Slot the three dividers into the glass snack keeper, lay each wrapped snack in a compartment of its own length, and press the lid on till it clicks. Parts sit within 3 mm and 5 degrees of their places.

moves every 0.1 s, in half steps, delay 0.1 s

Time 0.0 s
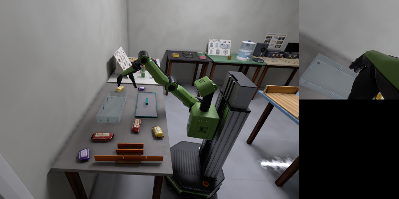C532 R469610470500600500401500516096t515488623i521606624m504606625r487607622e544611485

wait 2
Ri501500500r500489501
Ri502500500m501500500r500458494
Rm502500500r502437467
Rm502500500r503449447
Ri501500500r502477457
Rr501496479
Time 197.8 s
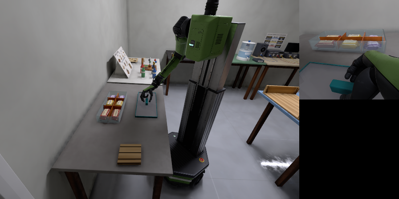C532 R503662507499577436400499500034t515522624i523571625m507571625r490540566e572580574

Rt500504500i500496500m500496500
Rt500504500i500496500m500496500
Ri500496500m500496500
Rt500503500i500496500m500496500
Rt500503500i500496500m500496500
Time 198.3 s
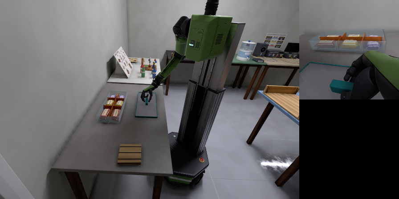C532 R503661507499577436400499500022t515528624i523565625m507565625r490540566e572580574

Rt500504500i500496500m500496500
Rt500499500i500498500m500501500
Rt500505499i500498499m499498499r500500499
Rt501512497i499495498m499495498r500500497
Rt501517495i499493497m499492497
Ri499493498r500500497
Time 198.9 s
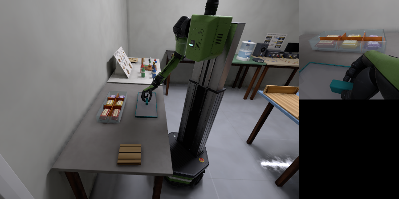C532 R503661507499577436400499500017t515530624i524562625m506562625r490540565e572580574

Rt501516495i499491498m500492497r500500497
Rr500500497
Rr500500497
Rr500500497
R497484501499500497500
R493458502498498493500r500501497
R471436504500494494500
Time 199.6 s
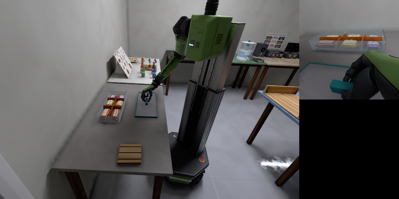C532 R503660507500577436400500500015t515531624i524561626m506561625r490540559e571580575

R436426511501488496500
R407428515503488499500t503516495r500501499
R393438519
R400452519502500501500
R421470518502504501500r500501499
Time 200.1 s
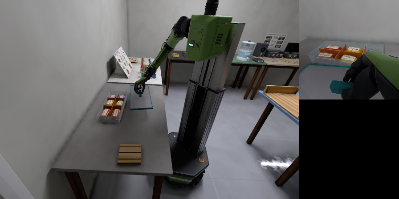C532 R485643511508577437400504493015t515531624i524561626m506561625r490542556e545564588

R453484513502506501500
R478496507
hold
hold
hold
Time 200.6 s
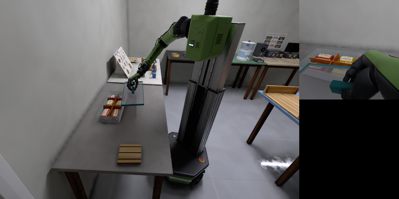C532 R473639514506578438400504496015t515531624i524561626m506561625r490543555e535558589

hold
hold
R503500499
hold
hold
hold
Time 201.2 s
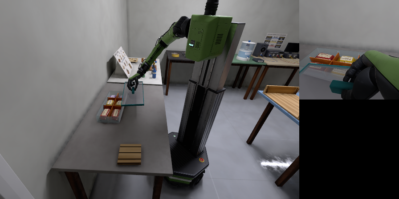C532 R474639514506578438400504496015t515531624i524561626m506561625r490543555e536559589

B500500504
B500500517
R501498498 B500500536
B500500552
R499498496 B500500562
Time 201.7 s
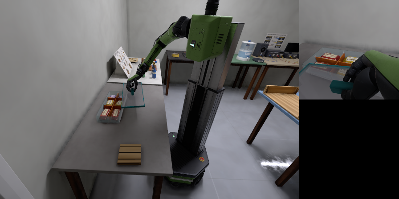C532 R473639505510578438401504489015t515531624i524561626m506561625r490543555e531559586

B500500565
B500500561
B500500550
B501500534
B501500516
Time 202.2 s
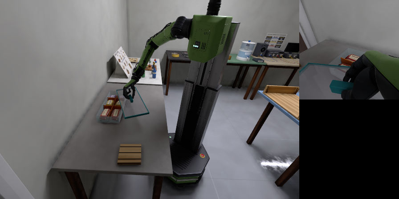C532 R472639479523578442405504468015t515531624i524561626m506561625r490543555e512559570

R499500502
hold
hold
hold
hold
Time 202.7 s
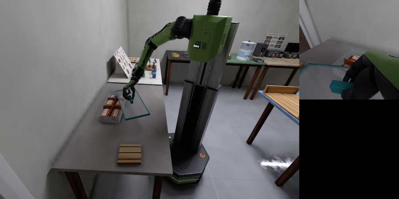C532 R472639477524578442406504467015t515531624i524561626m506561625r490543555e510558567

R473498505500506500500
R440496512500514500500
R408496520502524501500
R390496528502532501500
R383494534501536503500
